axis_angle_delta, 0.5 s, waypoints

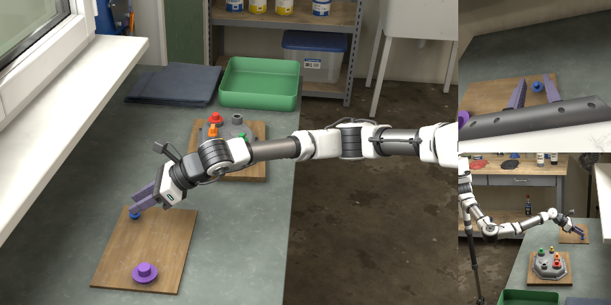R 931 192 53, 74 36 -57, 43 -90 0, 34. Base. Camera 327 957 821, 36 -75 -55, -90 -44 1

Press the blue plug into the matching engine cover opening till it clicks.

position: 0.4 0.1 -1.4; gripper: 2.2
base: 0.0 0.0 0.0
